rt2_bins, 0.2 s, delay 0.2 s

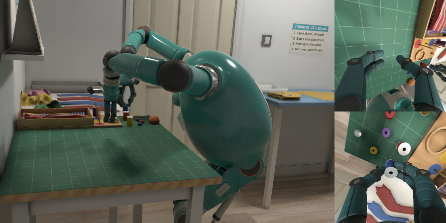R 398 -98 70, 0 0 -100, 65 76 0, 19, tips 0 -19 146, 12 17 147, -12 19 147. L 427 237 90, 14 -38 -92, 30 -86 40, 26, tips 0 22 145, 12 -21 146, -12 -21 146. Base. Camera 207 1540 412, 0 -98 -22, -100 -1 6

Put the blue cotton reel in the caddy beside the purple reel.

0 136 133 142 128 128 128 245 128 128 128 128 128 128 128 128 128 128 128 128 128 128 128 201 128 128 128 128 128 128 128 128 128 128 128 128
